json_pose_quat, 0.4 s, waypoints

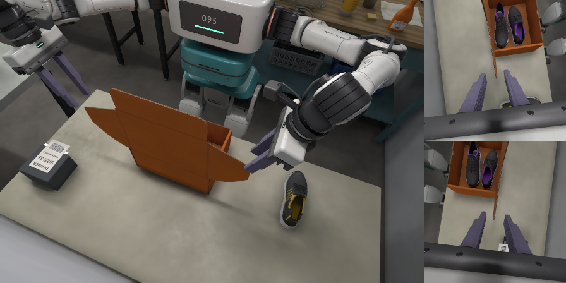R 522 -227 329, 0 34 -94, 100 0 0, 40. L 521 269 329, 0 -34 -94, -100 0 0, 40. Base. Camera 832 264 835, -52 -17 -83, -37 93 4
{"right": {"position": [0.522, -0.227, 0.329], "rotation": [0.121, -0.697, -0.696, -0.123], "gripper": 0.040}, "left": {"position": [0.521, 0.269, 0.329], "rotation": [0.122, 0.697, -0.696, 0.122], "gripper": 0.040}, "base": [0.000, 0.000, 0.000]}

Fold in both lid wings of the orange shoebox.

{"right": {"position": [0.523, -0.201, 0.257], "rotation": [0.122, -0.694, -0.699, -0.123], "gripper": 0.020}, "left": {"position": [0.522, 0.243, 0.257], "rotation": [0.121, 0.696, -0.696, 0.126], "gripper": 0.020}}
